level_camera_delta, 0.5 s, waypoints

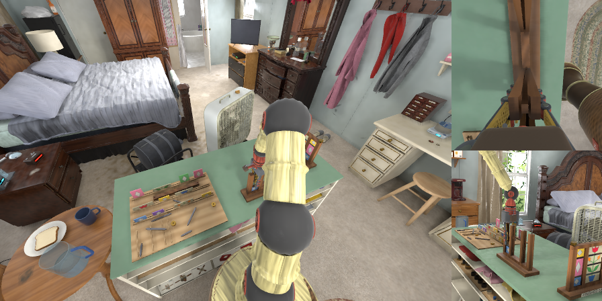R 174 838 600, 0 100 0, 40 0 -91, 24. Base. Camera 950, 0 69 72, 100 0 0

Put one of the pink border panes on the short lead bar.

R495304502 B500500500
